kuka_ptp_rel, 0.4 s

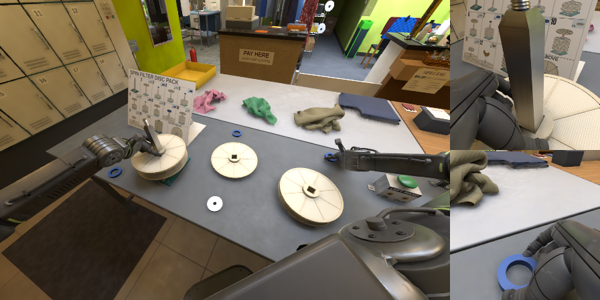R joints 32 100 -77 97 17 -37 163, 380 -662 12, 58 -2 -82, -3 -100 0, 29, tips 13 10 104, 12 66 105, 5 37 54, -8 33 49, -18 33 44. L joints 70 42 -77 97 53 -46 80, 608 72 111, 5 -57 -82, -100 -9 0, 31, tips 14 -10 105, 13 -70 105, 5 -37 53, -8 -36 47, -18 -35 43. Torso joints 689. Base. Head -21 46. Camera 128 -30 540, 64 -25 -72, -36 -93 0

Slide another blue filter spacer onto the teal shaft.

R: PTP_REL {A1 0.29, A2 1.90, A3 1.62, A4 2.46, A5 2.67, A6 -1.17, A7 -2.54}
R: GRIP(14.2)
R: SET_thumb({thumb_x -1.0, thumb_y 0.3, thumb_z 0.8})
R: SET_ring({ring_x 0.0, ring_y 0.9, ring_z -0.9})
R: SET_little({little_x -0.1, little_y 1.2, little_z -0.9})
L: PTP_REL {A1 -0.13, A2 0.08, A3 0.00, A4 -0.01, A5 -0.03, A6 0.14, A7 -0.05}
L: GRIP(16.3)
L: SET_thumb({thumb_x -0.8, thumb_y 13.1, thumb_z 1.7})
L: SET_index({index_x -1.5, index_y -13.2, index_z 1.7})
